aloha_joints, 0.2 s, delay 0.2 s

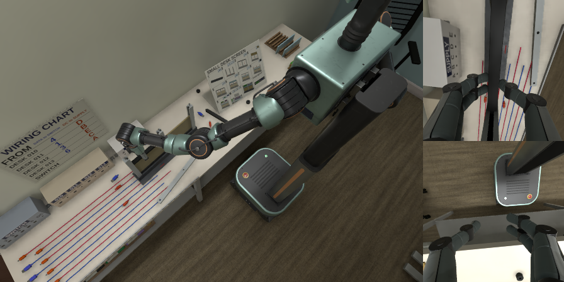R joints -49 9 120 9 -74 -85, 130 -256 84, -5 4 -100, 2 100 4, 45, tips 0 -31 145, 12 30 146, -12 30 146. L joints 28 46 44 42 -81 -28, 467 643 197, 4 -1 -100, -100 -7 -4, 15, tips 0 16 145, 12 -15 147, -12 -15 146. Torso joints 878. Base. Camera -95 694 1271, 32 -29 -90, -68 -74 0
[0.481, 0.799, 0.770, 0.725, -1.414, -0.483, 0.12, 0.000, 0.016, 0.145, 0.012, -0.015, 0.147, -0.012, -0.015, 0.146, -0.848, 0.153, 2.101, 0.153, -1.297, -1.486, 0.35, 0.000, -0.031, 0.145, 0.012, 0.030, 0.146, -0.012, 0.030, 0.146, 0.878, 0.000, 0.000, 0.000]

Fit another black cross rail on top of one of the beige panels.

[0.455, 0.820, 0.829, 0.750, -1.446, -0.452, 0.22, 0.000, 0.024, 0.145, 0.012, -0.024, 0.147, -0.012, -0.023, 0.146, -0.849, 0.153, 2.102, 0.153, -1.297, -1.485, 0.36, 0.000, -0.032, 0.145, 0.012, 0.031, 0.146, -0.012, 0.031, 0.146, 0.878, 0.000, 0.000, 0.000]
